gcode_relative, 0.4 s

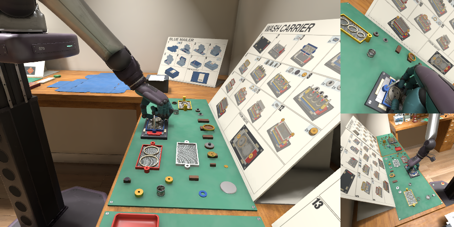R 508 29 901, 0 0 -100, 98 18 0, 14, tips 17 26 107, 17 68 108, 6 44 74, -10 40 65, -22 40 58. Base. Camera 690 -547 1186, -21 89 -39, 97 24 3

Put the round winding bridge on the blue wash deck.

G91 G1 X33.9 Y-25.1 Z22.1 A0.4 B-0.1 C-10.3 S9.9
M100 (thumb) 0.0 2.1 -1.1
M100 (index) -0.5 -0.6 -1.1
M100 (middle) 0.0 -1.3 0.7
M100 (ring) 0.0 0.9 0.4
M100 (little) 0.6 -1.3 1.6
